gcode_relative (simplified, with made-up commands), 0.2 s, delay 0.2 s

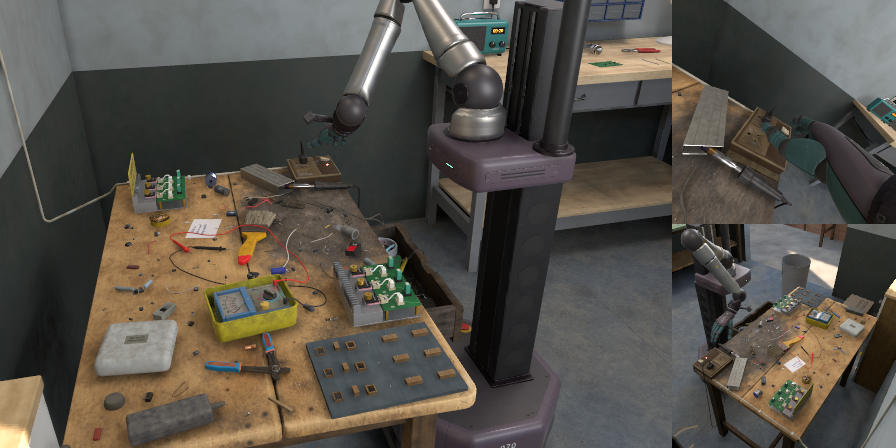R 344 -312 108, 8 -21 -97, -7 -98 20, 42, tips 70 73 99, 25 129 110, 4 130 121, -16 116 118, -35 96 105. Base. Camera 722 1244 714, -22 -86 -46, -97 25 -1

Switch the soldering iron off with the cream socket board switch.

G91 G1 X0.0 Y0.0 Z0.0 A0.0 B0.0 C0.0 S21.3
M100 (thumb) 2.6 -6.9 5.0
M100 (index) -5.3 -16.5 14.6
M100 (middle) -1.4 -16.9 13.1
M100 (ring) 0.0 -4.7 4.7
